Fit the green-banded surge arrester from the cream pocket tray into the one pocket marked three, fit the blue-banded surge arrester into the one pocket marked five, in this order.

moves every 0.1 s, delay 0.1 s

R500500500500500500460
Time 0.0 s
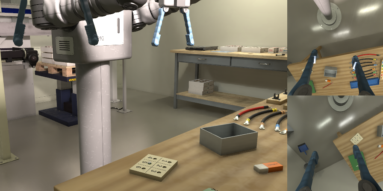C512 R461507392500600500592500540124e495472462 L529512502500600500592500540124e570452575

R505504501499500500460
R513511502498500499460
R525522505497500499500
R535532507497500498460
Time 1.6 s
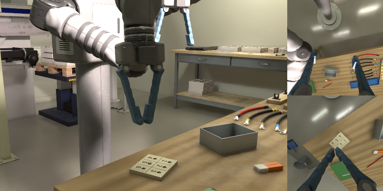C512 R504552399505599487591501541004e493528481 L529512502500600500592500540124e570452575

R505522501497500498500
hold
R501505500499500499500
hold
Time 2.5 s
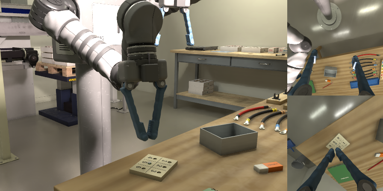C512 R505559400507598484591500541004e488537481 L529512502500600500592500540124e570452575

R505531497
R505530498500501500500
R504525499
R502518500
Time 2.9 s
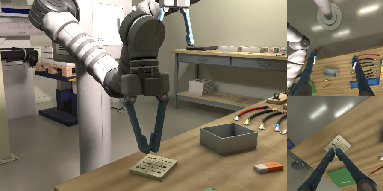C512 R507567399506599484592501540004e481543480 L529512502500600500592500540124e570452575

R501512499
R500509500
R500506500
R500505500
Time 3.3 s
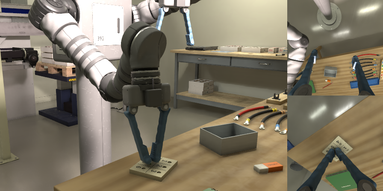C512 R507571399506599484592500540004e479545480 L529512502500600500592500540124e570452575

R500504500
R500503500
R500503500
hold
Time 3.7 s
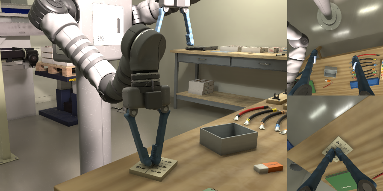C512 R507572399507598484592500540004e479545480 L529512502500600500592500540124e570452575

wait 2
R500501500
R500498500
R500494500
R501489498
R505489488
R511491478
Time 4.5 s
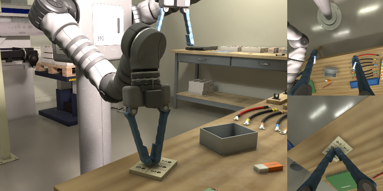C512 R507570398507599484592500540004e480544479 L529512502500600500592500540124e570452575

R513495472
R513498473
R509502480
R506505487
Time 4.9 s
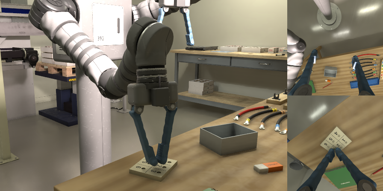C512 R511569390506599485592501540004e480539471 L529512502500600500592500540124e570452575

R503506493e495502495
R502505497
R501504499
hold
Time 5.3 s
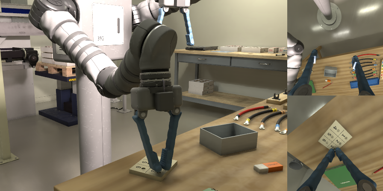C512 R512570388506599484592500540004e479539469 L529512502500600500592500540124e570452575

hold
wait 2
R499500500
R499501501
hold
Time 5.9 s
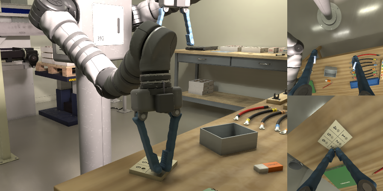C512 R512571388507599484592500540004e479539470 L529512502500600500592500540124e570452575

R499502501
R500502500
R500502500
hold
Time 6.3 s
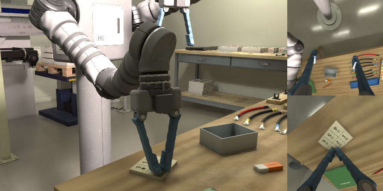C512 R512571388507599484592500540004e479540470 L529512502500600500592500540124e570452575

R500502500
hold
hold
R500501500
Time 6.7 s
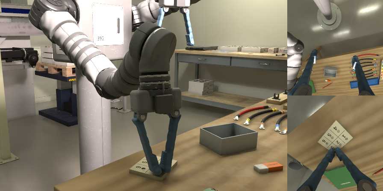C512 R512572388507598484592500540005e479540470 L529512502500600500592500540124e570452575

R501501499
hold
R500501500
hold
